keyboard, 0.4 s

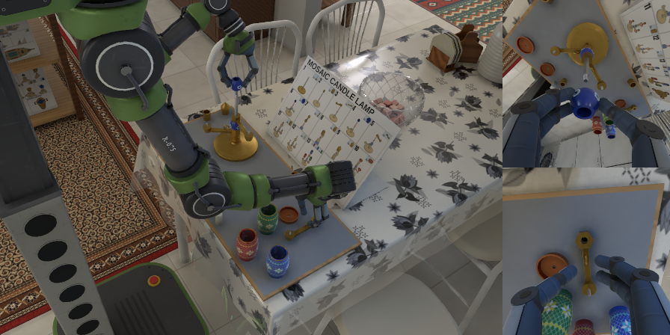R 198 1057 834, 0 100 0, 57 0 -82, 23, tips 0 -21 145, 12 20 147, -12 20 146. L -13 842 1160, -3 97 -26, 99 0 -14, 29, tips 0 23 145, 12 -23 146, -12 -23 146. Base. Camera 1892, 2 72 69, 100 -3 0

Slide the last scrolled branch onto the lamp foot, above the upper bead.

R> a2 f10 x4 thumb 0 4 -1 index 0 -3 0 middle 0 -2 0 L> d1 f3 w9 j1 x14
